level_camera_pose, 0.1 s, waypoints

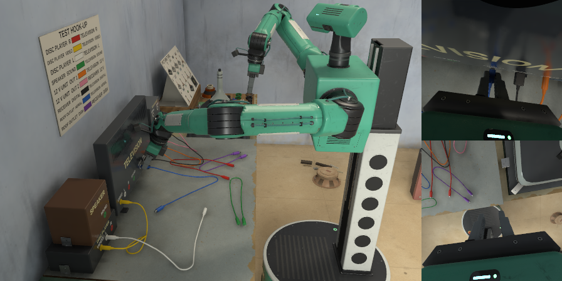R 161 539 1591, -15 99 2, 11 0 99, 30. L -271 738 1286, -46 88 5, 11 0 99, 12. Base. Camera 809, -1 44 90, 100 2 0
R540635648485599502511500599030 L432685571454588505511500599012 B500500500

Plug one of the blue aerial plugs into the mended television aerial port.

R540635648486599502511500599030 L430685571452588505511500599000
